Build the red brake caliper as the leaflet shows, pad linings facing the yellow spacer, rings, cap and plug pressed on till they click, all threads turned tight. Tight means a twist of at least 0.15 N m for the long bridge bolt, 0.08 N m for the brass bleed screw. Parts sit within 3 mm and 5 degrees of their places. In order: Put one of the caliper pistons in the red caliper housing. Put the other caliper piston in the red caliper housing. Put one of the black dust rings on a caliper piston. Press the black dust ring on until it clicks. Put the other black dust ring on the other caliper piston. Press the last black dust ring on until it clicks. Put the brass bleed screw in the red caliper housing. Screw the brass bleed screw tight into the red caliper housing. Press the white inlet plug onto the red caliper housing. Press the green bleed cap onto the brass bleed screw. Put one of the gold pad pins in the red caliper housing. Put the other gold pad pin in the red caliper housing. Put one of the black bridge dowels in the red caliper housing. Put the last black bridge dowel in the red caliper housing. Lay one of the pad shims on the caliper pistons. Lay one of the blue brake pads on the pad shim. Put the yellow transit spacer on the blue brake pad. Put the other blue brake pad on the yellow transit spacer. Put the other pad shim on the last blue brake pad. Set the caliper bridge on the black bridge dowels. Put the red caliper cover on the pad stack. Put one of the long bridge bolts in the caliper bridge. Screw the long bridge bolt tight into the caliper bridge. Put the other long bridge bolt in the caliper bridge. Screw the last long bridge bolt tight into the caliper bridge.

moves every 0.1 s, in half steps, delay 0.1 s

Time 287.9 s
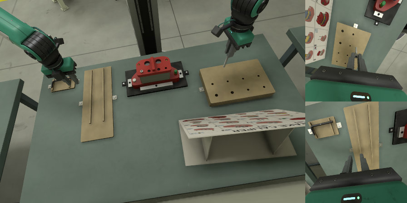C563 R397651354500600500599500513024e326556401 L556637367500600500468500595011e621547425

L430486506500418500500e469494455
L430486506500420502500e464492454
L430486506500420500500
L430488506500418500500
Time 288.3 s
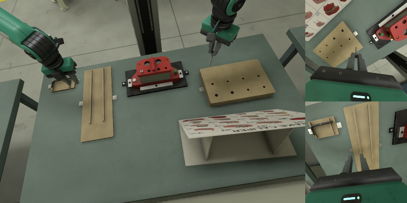C563 R397651354500600500599500513024e326557401 L540634368500600500420500560011e614546416

L430490506500418500500
L430488506500418500500e458500455
L430490506500420500500e452496455
L432492506498420500500
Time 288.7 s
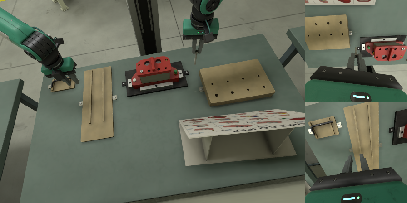C563 R397651354500600500599500513024e326556401 L525632369501600501400501503011e606546406

L432492506498418500500
L432492506500418502500
L430496506500420502500e445504460
L432500508500422500500
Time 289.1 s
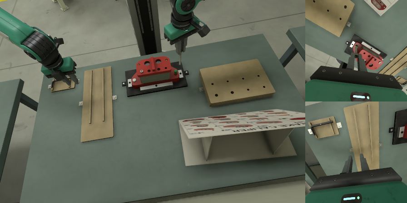C563 R396651354500600500599500513024e326557401 L510631369500600501416500445011e595547398

L440504508500428500500
L452508506500442500500
L468512504500460500500
L482512504500476500500
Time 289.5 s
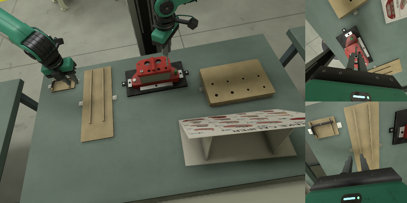C563 R396651354500600500599500513024e326557401 L497633370500600501451501413011e584548391

L495508503
hold
hold
hold
L500498502
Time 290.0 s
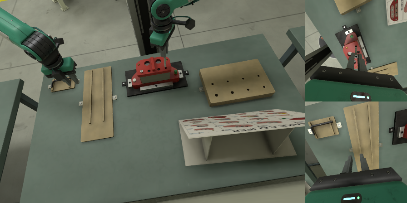C563 R397651354500600500599500513024e326557401 L496634370500600501457501410011e582550389

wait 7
L503498504
hold
L503498504
hold
hold
hold
hold
hold
L503502504498498500500
L505506503496498499500
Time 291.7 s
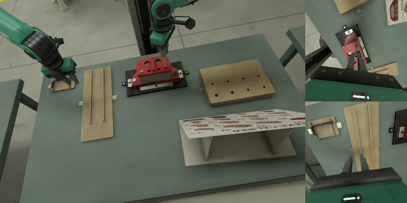C563 R397651354500600500599500513024e326557401 L496634370500600501457501410011e582550389

L503510504
L501512504
L503516504
L503520504
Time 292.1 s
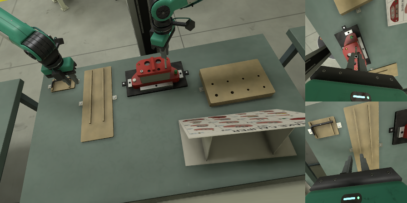C563 R397651354500600500599500513024e326557401 L496637370501600499458499409011e582551389

L501530504
L500542502e491522494
L502548502
L501548504
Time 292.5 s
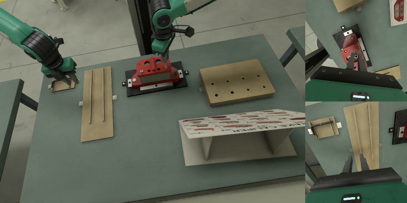C563 R397651354500600500599500513024e326557401 L496646370501600499458500409011e581556388

L501544504
L503536504
L503524504
L500514502
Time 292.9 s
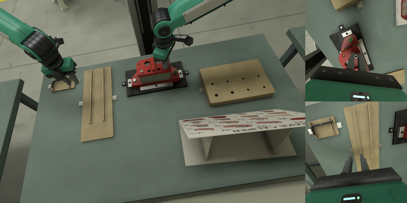C563 R397651354500600500599500513024e326557401 L496654370501600499458499409011e580561388

L503506504
hold
hold
L503504505500524500500
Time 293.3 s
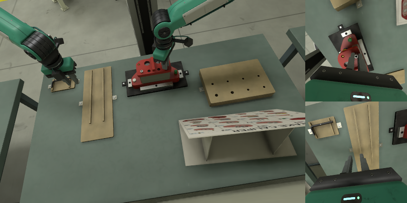C563 R397651354500600500599500513024e326556401 L496654370501600499458499409011e579562388

L503504505500550500500e491490496
L503504505500578498500
L503504505502600498500
L503504505502610498500
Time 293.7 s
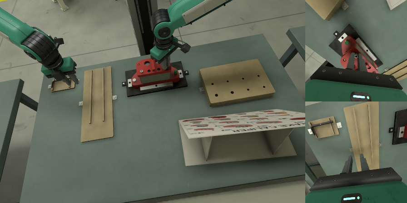C563 R396651354500600500599500513024e326556401 L496654370500600498423499436011e579560387

L503504505502614498500e484486493
L503504505502614498500
L503504505502612498500e489486494
L503504505502612498500
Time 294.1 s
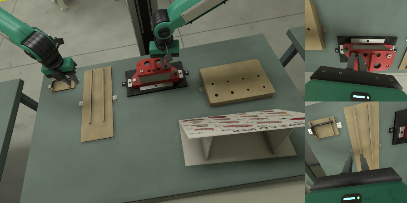C563 R397651354500600500599499513024e326556401 L496654370500600499403501524011e576555386

L503504505502612498500e482486493
L503504505502612498500
L503504505502612498500
L503504505502614498500
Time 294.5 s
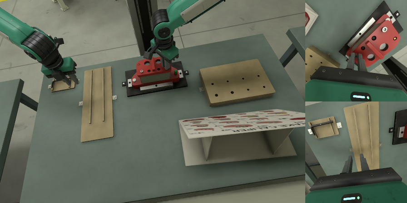C563 R396651354500600500599500513024e326556401 L496654370500600499443501582011e575552386

L503504504502614498500e487486495
L503504504500614498500
L503504504500612498500
L503504504502614498500
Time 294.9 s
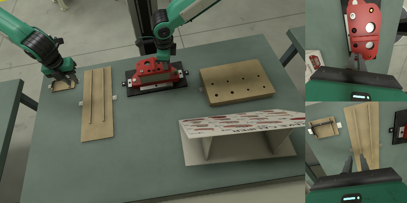C563 R397651354500600500599500513024e326556400 L496654370500600498524502597011e573549385

L503504504502612498500
L503502504500612498500e487488497
L503502504500612498500
L503502504501614496500
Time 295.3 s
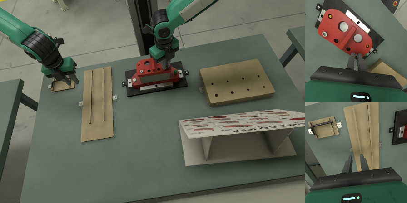C563 R397651354500600500599500513024e326556400 L496655370500600498588501548011e572547385

L503502504501614496500
L503502504500612498500
L503502504500612498500e491492498
L503502504502612498500
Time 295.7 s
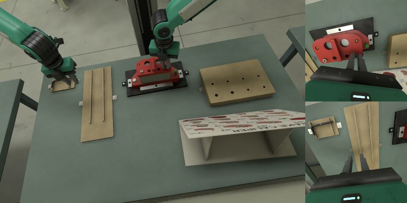C563 R397651354500600500599500513024e326556401 L496655370500600498594499467011e570545384

L503502504502610498500
L503502504500590498500
L503502504500564498500e487494497
L503502504500536498500
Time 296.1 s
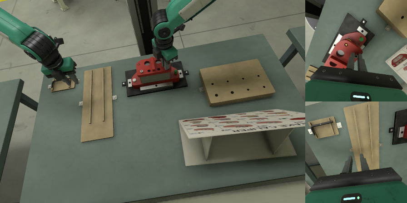C563 R397651354500600500599500513024e326556401 L496655370500600499549499413011e570544384

hold
hold
hold
L503502504500500498511
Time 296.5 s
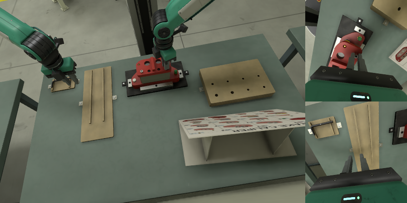C563 R397651354500600500599500513024e326556401 L496655370500600499540499408011e568543384

hold
L501502504500500500500
hold
L502498502500482500500
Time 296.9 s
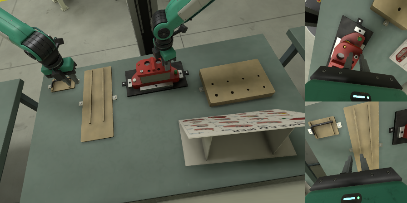C563 R397651354500600500599500513024e326556401 L496655371501600499540498408022e568543384

L502498502500448500500
L501498504498418500500
L501498504498398502500
L502498502498390502500e504508501
